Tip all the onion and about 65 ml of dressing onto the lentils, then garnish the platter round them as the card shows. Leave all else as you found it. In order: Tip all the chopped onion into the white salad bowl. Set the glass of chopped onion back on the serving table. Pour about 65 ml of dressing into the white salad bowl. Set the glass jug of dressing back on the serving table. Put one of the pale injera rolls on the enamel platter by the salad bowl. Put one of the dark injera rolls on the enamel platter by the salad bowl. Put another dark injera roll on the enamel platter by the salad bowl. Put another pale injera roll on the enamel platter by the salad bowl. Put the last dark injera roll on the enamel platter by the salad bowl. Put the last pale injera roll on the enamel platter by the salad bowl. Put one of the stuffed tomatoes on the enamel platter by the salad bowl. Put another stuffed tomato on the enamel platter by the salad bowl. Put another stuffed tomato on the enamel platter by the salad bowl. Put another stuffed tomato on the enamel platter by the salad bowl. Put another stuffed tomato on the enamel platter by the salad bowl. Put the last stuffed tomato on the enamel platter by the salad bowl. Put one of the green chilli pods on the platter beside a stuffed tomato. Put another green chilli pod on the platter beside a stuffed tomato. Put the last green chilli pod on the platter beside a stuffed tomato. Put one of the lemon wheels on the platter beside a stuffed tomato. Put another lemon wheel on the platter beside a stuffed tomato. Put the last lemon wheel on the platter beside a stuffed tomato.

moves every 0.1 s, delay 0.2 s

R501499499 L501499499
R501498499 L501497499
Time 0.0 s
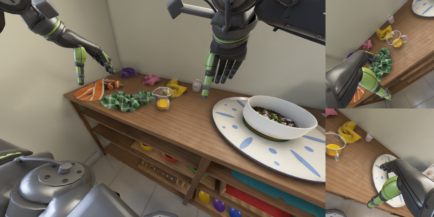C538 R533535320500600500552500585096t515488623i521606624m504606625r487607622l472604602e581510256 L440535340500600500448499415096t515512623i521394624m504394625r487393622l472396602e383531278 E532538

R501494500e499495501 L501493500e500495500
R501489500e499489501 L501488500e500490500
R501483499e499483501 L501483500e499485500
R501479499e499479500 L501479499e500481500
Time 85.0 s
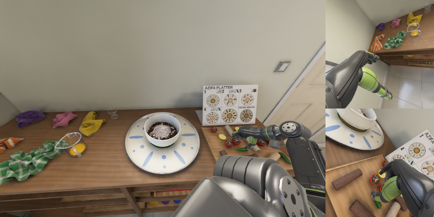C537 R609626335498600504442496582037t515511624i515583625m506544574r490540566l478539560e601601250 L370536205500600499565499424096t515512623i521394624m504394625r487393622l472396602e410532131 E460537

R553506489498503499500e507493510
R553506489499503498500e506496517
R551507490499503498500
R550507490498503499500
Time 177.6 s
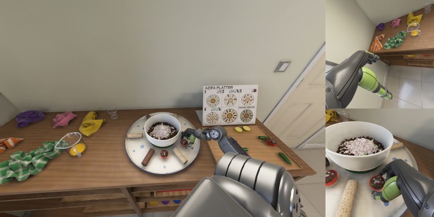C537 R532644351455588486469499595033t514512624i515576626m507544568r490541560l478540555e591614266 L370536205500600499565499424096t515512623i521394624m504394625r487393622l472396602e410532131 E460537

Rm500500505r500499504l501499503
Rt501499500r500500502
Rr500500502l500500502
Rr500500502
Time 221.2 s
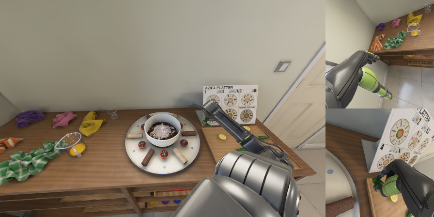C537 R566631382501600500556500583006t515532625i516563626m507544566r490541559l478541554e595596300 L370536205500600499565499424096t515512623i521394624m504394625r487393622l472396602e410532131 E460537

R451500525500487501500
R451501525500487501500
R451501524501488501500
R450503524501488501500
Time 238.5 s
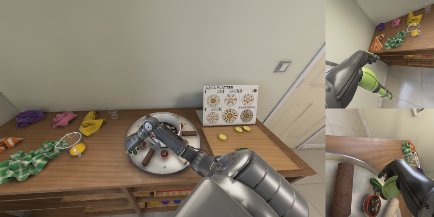C537 R457638336485596524416500446014t515526624i515568625m506543573r490541563l478541557e543622307 L371536205500600499565499424096t515512623i521394624m504394625r487393622l472396602e410532131 E460537

R523455501497508499500l501499501
R534462501496512498500r500499501
R544473501494515498500r500499501
R549481502493517498500l500499501e539492500
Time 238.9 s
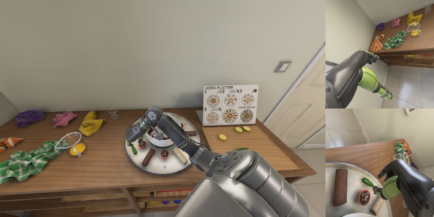C537 R466622336488597522411499455015t515526624i515568625m506543574r490541565l478540558e545618312 L371536205500600499565499424096t515512623i521394624m504394625r487393622l472396602e410532131 E460537

R550484502493517498500e544490498
R550486502494517499500r500500501e545489495
R550488502493517499500e548487491
R550490502493517499500l501500500
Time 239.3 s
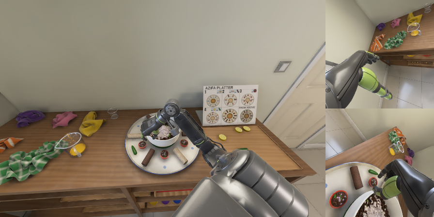C537 R487615336495599514402498479015t515526624i515568625m506543574r490540566l478539559e562615310 L370536205500600499565499424096t515512623i521394624m504394625r487393622l472396602e410533131 E460537

R550491502493517500500
R551494502493518500500e537494474
R551495503493518501500e533494471
R551496503494517501500e527497469
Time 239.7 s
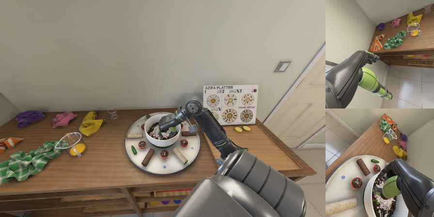C537 R508611337497600505400496506015t515526624i515568625m506543574r490540566l479539559e579611302 L370536205500600499565499424096t515512623i521394624m504394625r487393622l472396602e410532131 E460537

R551497503494517501500e524496468
R550499502493517502500e523495468
R550499503493517502500e522494467
R551500503494518502500e518494468
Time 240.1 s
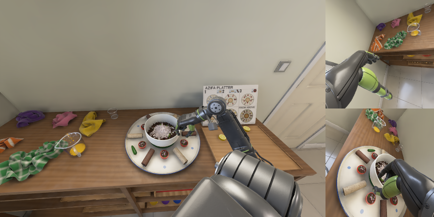C537 R532610337493600496406495534015t515526624i515568625m506543574r490540566l479539559e590610288 L370536205500600499565499424096t515512623i521394624m504394625r487393622l472396602e410532131 E460537

R551501503494518503500e516492469
R551502503493517503500e511495473
R550503502494517503500e508495476
R550504502494517503500e511491475
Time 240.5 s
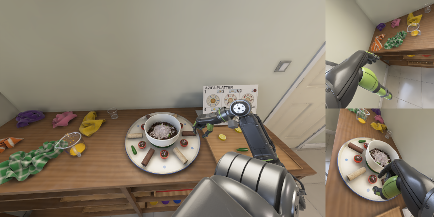C537 R551610338487599490417495555015t515526624i515568625m506543574r490540566l479539559e597607275 L370536205500600499565499424096t515512623i521394624m504394625r487393622l472396602e409532131 E460537

R551505502494517503500e509492478
R551506503495518503500e504496483
R550509502495518504500
R550511502495517504500
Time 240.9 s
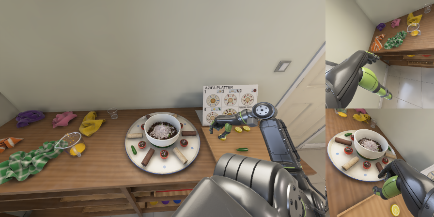C537 R573612339479597486434496575015t515526624i515568625m506543574r490540566l479539559e600604266 L370536205500600499565499424096t515512623i521394624m504394625r487393622l472396602e409532131 E460537

R551513502495517504500
R551515502496517504500
R550518502497517505500
R549521501497517505500
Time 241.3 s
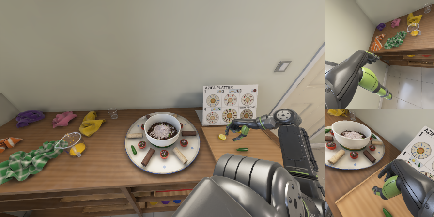C537 R597618339467593487458498591015t515526624i515568625m506543574r490540566l479539559e600604262 L370536205500600499565499424096t515512623i521394624m504394625r487393622l472396602e409532131 E460537

R549523501497517505500
R548524501498517505500
R546523501498516505500
R538522502498514504500
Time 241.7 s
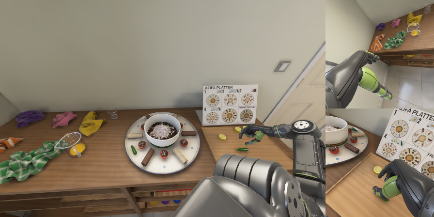C537 R616627339457590493480498598015t515526624i515568625m506543574r490540566l479539559e601603263 L370536205500600499565499424096t515512623i521394624m504394625r487393622l472396602e409532131 E460537

R523520502499509502500
R510516501500504500500
R502508501
hold
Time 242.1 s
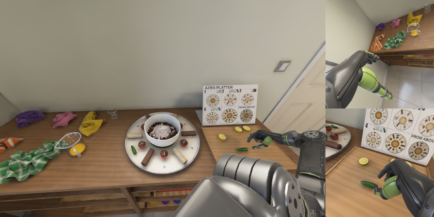C537 R627636340452588498494499600015t515526624i515568625m506543574r490540566l479539559e601602266 L370535205500600499565499424096t515512623i521394624m504394625r487393622l472396602e409532131 E460537

hold
R499499500
hold
hold
R498500501
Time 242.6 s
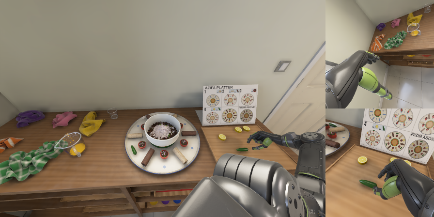C537 R627636340452588498494499600015t515526624i515568625m506543574r490540566l479539559e601602266 L370536205500600499565499424096t515512623i521394624m504394625r487393622l472396602e409532131 E460537

hold
R498499500
hold
hold
R494504501t500496500i500503500
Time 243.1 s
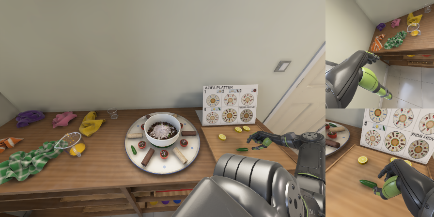C537 R627636340452588498494499600015t515526624i515568625m506543574r490540566l479539559e601602266 L370536205500600499565499424096t515512623i521394624m504394625r487393622l472396602e409532131 E460537

R490510501
R489513500
R491514500
R494515500
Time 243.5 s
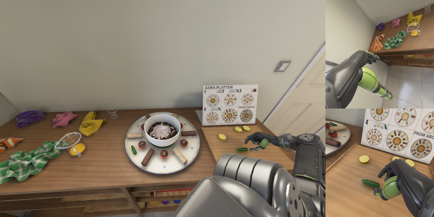C537 R624640340452588498494499600020t515522624i515571625m506543574r490540566l479539559e599605264 L370536205500600499565499424096t515512623i521394624m504394625r487393622l472396602e409532131 E460537

R497515500
R499510500
hold
hold
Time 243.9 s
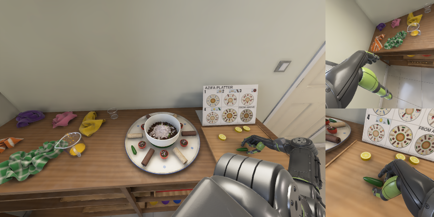C537 R622646340452588498494499600020t515522624i515571625m506543574r490540566l479539559e597607264 L370536205500600499565499424096t515512623i521394624m504394625r487393622l472396602e409532131 E460537

hold
Rt500505500i500496500
R500500501
hold
Rt500504500i500496500
Ri500496500
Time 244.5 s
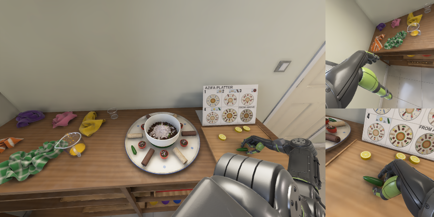C537 R623646340452588498494499600014t515526624i515568625m506543574r490540566l479539559e597607265 L370536205500600499565499424096t515512623i521394624m504394625r487393622l472396602e409532131 E460537

Rt500503500i500496500
Rt500503500i500496500
Rt500503500i500496500
Rt500499500i500498500
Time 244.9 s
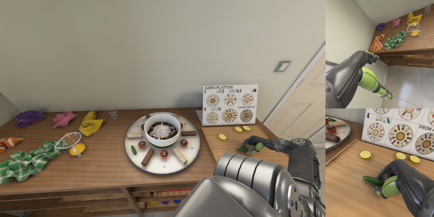C537 R622646340452588498494499600009t516529624i516564625m506543574r490540566l479539559e597607265 L370536205500600499565499424096t515512623i521394624m504394625r487393622l472396602e409532131 E460537

R499498500t500503499i500496499m500500499r500500499
R499490500t500505498i501495498m500500497r500500497l500500498
R497480500t500507498i500494498
R489470502499496500500t500506499m500500497r500500497l501500497
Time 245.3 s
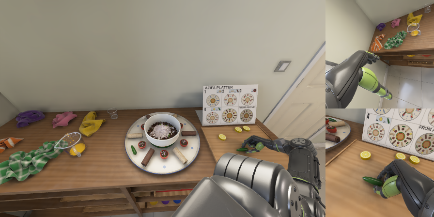C537 R622644340452588498494499600008t515530624i516562625m506544573r490540565l479539559e598607264 L370536205500600499565499424096t515512623i521394624m504394625r487393622l472396602e409532131 E460537

R479464503499492500500m500500497r500500497
R466468505500487500500i501495499m500500497l501500498
R457477506500483500500m500500497r500500497l500501498
R453485507500482500500
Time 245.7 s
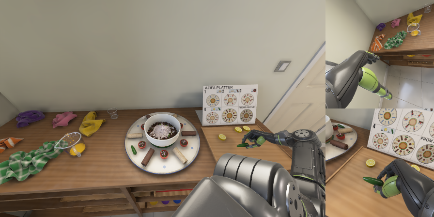C537 R614631340453588492483500599007t515531624i515562625m506544569r490540562l479539556e599605264 L370536205500600499565499424096t515512623i521394624m504394625r487393622l472396602e409532131 E460537

R453489507500482501500
R453493507500482501500m500500499r500501499l500501499
R453495507500482501500
R453498506500482500500
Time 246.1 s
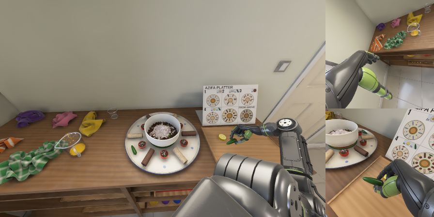C537 R594626343457588480457500590007t515531624i516562625m506544567r490540560l479540554e598606267 L370536205500600499565499424096t515512623i521394624m504394625r487393622l472396602e409532131 E460537

R453500506500482500500
R453502506500482501500
R453504506500482501500
R453508507500482500500
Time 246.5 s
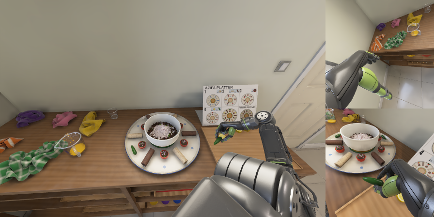C537 R575627344464588469434500576007t515531624i516562625m507544567r490541559l479541554e596607274 L370536205500600499565499424096t515512623i521394624m504394625r487393622l472396602e409532131 E460537

R453513507500482500500
R454518506500483500500
R458522505500485500500
R470526504500489501500
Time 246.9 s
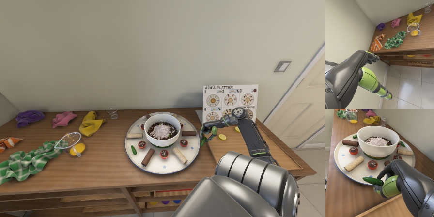C537 R553633347475588459415501553007t515531624i516562625m507544567r490541559l479541554e593608283 L370536205500600499565499424096t515512623i521394624m504394625r487393622l472396602e409532131 E460537

R483527502500494501500
R493525501501498500500
R498519500
R500511499500500500500
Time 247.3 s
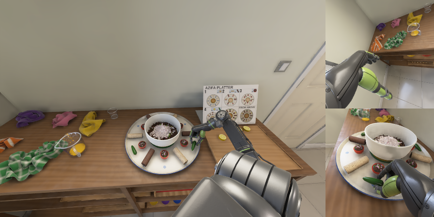C537 R546643347479588457411500545007t515531624i516562625m507544567r490541559l479541554e589611287 L370536205500600499565499424096t515512623i521394624m504394625r487393622l472396602e410532131 E460537

hold
hold
R500499501
Rt501504499i500496499
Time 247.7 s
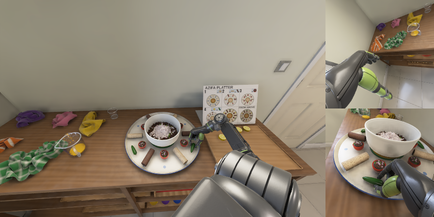C537 R546646347478588457411500545007t515531624i516562625m507544567r490541559l479541554e589612287 L370536205500600499565499424096t515512623i521394624m504394625r487393622l472396602e409532131 E460537

Rt500501500i500499500
Rt500499500i500501500
Rt500497500i500503500
Rt500496500i500504500
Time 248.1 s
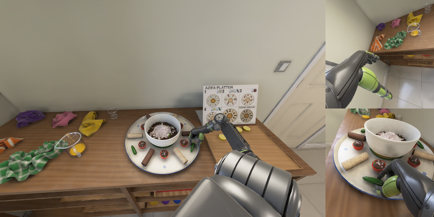C537 R546646347478588457411500545009t515530624i516563626m507544567r490541559l479541554e589612287 L370536205500600499565499424096t515512623i521394624m504394625r487393622l472396602e409532131 E460537

hold
Rm500500502r500500502l500500502
Ri500501500r500500503l500499504
R500498500m500500502r500500504
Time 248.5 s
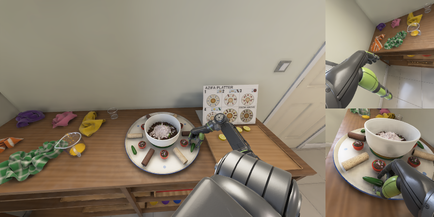C537 R546646347478588457411500545014t515526624i516567626m507544567r490541560l478541554e589612287 L370536205500600499565499424096t515512623i521394624m504394625r487393622l472396602e409532131 E460537

R500489500m500500502l501498503
R503479501500501500500m500500502r500500502l501499502
R516474505502504499500m500500502r500500502
R530475509503508498500i499500500m500500502l500500501
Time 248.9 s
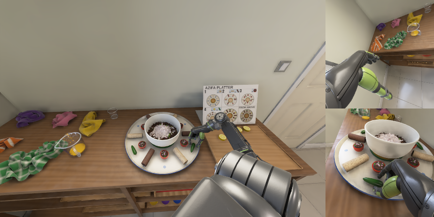C537 R547642348478588458411500546014t515526624i516567626m507544570r490541564l479539558e590611287 L370536205500600499565499424096t515512623i521394624m504394625r487393622l472396602e409532131 E460537

R542483512504512498500m500500502
R550492514504514497500m500500502r500499501
R552496515504514496500m500500502
R552496516505514495500m500500502
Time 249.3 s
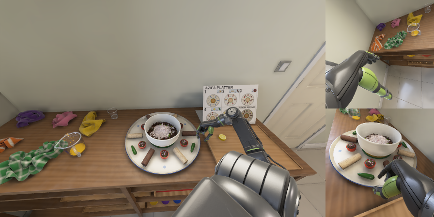C537 R566634353475591468421500562014t515526624i515568626m507543572r490540565l479539559e594607285 L370536205500600499565499424096t515512623i521394624m504394625r487393622l472396602e409532131 E460537

R552496516505514495500
R552496515504514495500
R550496515504514495500
R546498514504513495500
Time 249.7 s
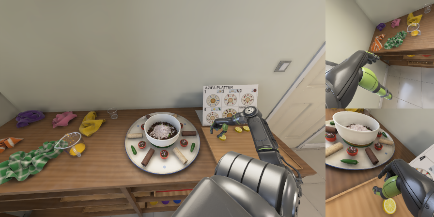C537 R586633360475594478434500575014t515526624i515568626m507543574r490540566l479539559e598603284 L370536205500600499565499424096t515512623i521394624m504394625r487393622l472396602e409532131 E460537

R531505510503509496500
R516511506501505498500
R505508503
R501502501
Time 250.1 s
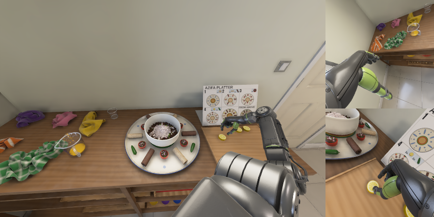C537 R601636364476596485446499584014t515526624i515568626m507543574r490540566l479539559e599600286 L370535205500600499565500424096t515512623i521394624m504394625r487393622l472396602e409532131 E460537

R499500500500500499500
hold
R499500500t500495500i500505500
R497505499t500483500i500517500
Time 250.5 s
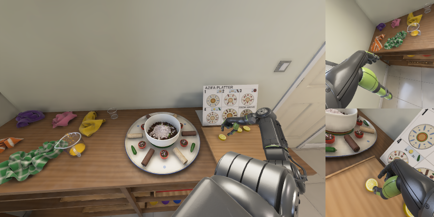C537 R601636364477596485446500584014t515526624i515568626m507543574r490540566l479539559e599600286 L370535205500600499565499424096t515512623i521394624m504394625r487393622l472396602e409532131 E460537

R495511498
R494514498
R495515498
R496514498
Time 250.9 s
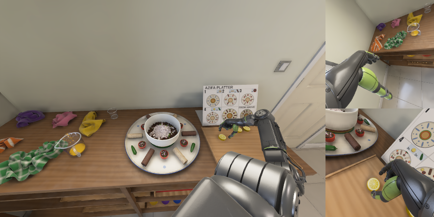C537 R599640364477596485446500584038t515511624i515584626m507543574r490540566l479539559e598602285 L370535205500600499565499424096t515512623i521394624m504394625r487393622l472396602e409532131 E460537

R498513499
R499508500
hold
hold
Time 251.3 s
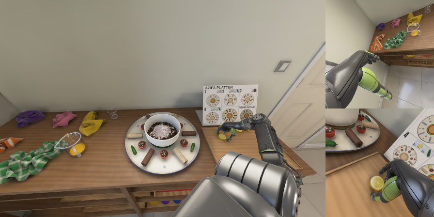C537 R599645363477596485445500584040t515509624i515584626m507543574r490540566l479539559e596604284 L370535205500600499565499424096t515512623i521394624m504394625r487393622l472396602e409532131 E460537

hold
R499500500t500506500i500496500
hold
Ri500496500
R500500501t500504500i500495500
Rt500503500i500495500
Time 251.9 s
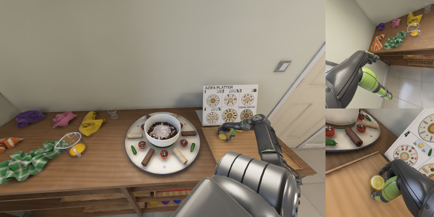C537 R599646363477596485445500584033t515514624i515581626m507543574r490540566l479539559e596604284 L370535205500600499565499424096t515512623i521394624m504394625r487393622l472396602e409532131 E460537

Rt500503500i500495500
R499499500t500504500i500494500
Rt500504500i500494500
Rt500501500i500497500
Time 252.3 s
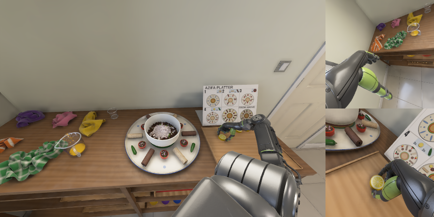C537 R599646363477596485445500584026t515517625i515575626m507543574r490540566l479539559e596604284 L370535205500600499565499424096t515512623i521394624m504394625r487393622l472396602e409532131 E460537

R499497500t501506499i501494499m500500498r500500498l500500499
R499489500t500507499i501493498m500500497r500500497l501500497
R497478500500499499500t501509499i501491498m500500497
R488467496501495499500m500500497r500500497l501501497e508491496
R477462490500490500500m500500497r500500497l500500498
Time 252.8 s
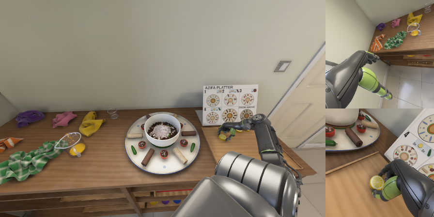C537 R599643363477596485445500584025t515518624i515573625m507543572r490540564l479539557e597603284 L370535205500600499565499424096t515512623i521394624m504394625r487393622l472396602e409532131 E460537

R467465485500485500500m500500497l500500498
R460473482500482500500m500500497r500500497l500500498
R457479481499481501500
R457482481499481501500m500500497r499501498l500501498
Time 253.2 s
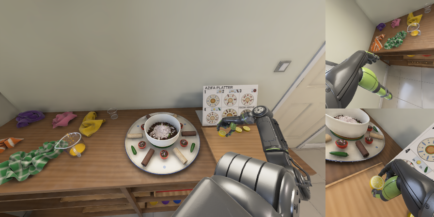C537 R588629358481597483432500573025t515518624i515573625m507543568r491540561l479539555e599602281 L370536205500600499565499424096t515512623i521394624m504394625r487393622l472396602e409533131 E460537

R457486481500481501500
R456489481500480501500e506492500
R456492481499480501500t500508499m500501499r500502499l500501499e508488502
R457495480499481500500
